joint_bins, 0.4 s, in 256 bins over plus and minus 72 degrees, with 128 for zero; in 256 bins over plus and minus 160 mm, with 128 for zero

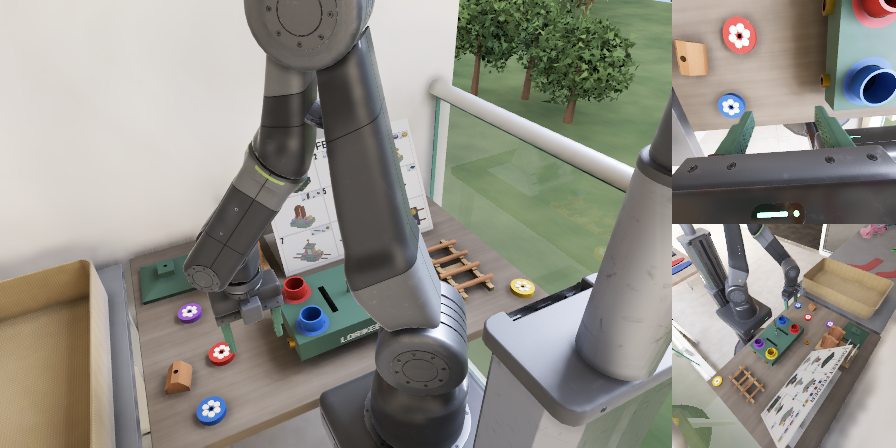R joints -54 22 122 -1 36 55, 281 193 124, 1 -1 -100, 0 -100 1, 72. Torso joints 470. Base. Camera -294 258 738, 76 -31 -57, -41 -91 -6

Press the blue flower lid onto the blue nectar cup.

112 147 118 128 119 144 167 128 128 128 128
